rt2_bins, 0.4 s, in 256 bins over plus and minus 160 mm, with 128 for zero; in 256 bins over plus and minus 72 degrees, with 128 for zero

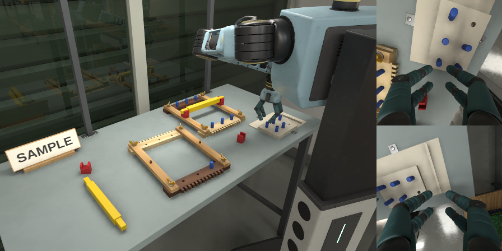R 370 -219 108, 0 1 -100, 14 -99 -1, 24, tips 19 -20 131, 19 20 131, -19 20 131, -19 -20 131. L 341 -29 75, 0 1 -100, -78 -63 -1, 24, tips 19 20 131, 19 -20 131, -19 -20 131, -19 20 131. Base. Camera -562 597 641, 83 -25 -50, -29 -96 1

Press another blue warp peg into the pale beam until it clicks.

0 128 128 128 128 128 128 201 128 128 128 128 128 128 128 128 128 128 128 128 128 128 124 128 128 128 200 128 128 128 128 128 128 128 128 128 128 128 128 128 128 128
